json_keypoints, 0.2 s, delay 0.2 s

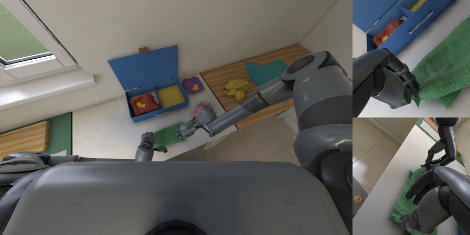R 340 -54 71, -1 5 -100, -27 96 5, 30, tips 17 23 124, 26 70 124, 6 70 124, -15 70 121. L 309 147 57, 0 1 -100, -97 -25 0, 0, tips 17 -41 123, 24 -53 124, 6 -53 125, -13 -47 121. Base. Head 0 63. Camera 114 0 775, 45 0 -89, 0 -100 0
{"right": {"points": [341.0, -59.5, 191.4, 346.4, -78.1, 70.3, 332.6, -29.8, 72.7], "thumb": [16.8, 23.2, 123.6], "index": [25.6, 70.1, 124.5], "middle": [5.6, 69.9, 124.4], "ring": [-14.7, 70.4, 120.8]}, "left": {"points": [309.0, 146.3, 176.6, 298.9, 144.8, 56.6, 318.3, 149.7, 56.5], "thumb": [16.5, -40.8, 122.6], "index": [24.0, -53.3, 124.1], "middle": [5.6, -52.8, 125.2], "ring": [-12.6, -47.3, 121.2]}, "base": [0.0, 0.0, 0.000], "head": [-0.002, 1.099]}

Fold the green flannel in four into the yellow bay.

{"right": {"points": [338.8, -45.6, 173.0, 344.6, -64.0, 52.0, 329.7, -16.0, 54.4], "thumb": [16.7, 22.8, 123.4], "index": [25.5, 70.9, 124.4], "middle": [5.6, 69.8, 124.4], "ring": [-14.9, 69.8, 120.7]}, "left": {"points": [308.8, 146.2, 176.7, 298.8, 144.7, 56.7, 318.1, 149.7, 56.6], "thumb": [20.9, -68.5, 108.7], "index": [23.1, -37.6, 116.9], "middle": [5.6, -42.9, 120.1], "ring": [-13.1, -48.1, 121.2]}}
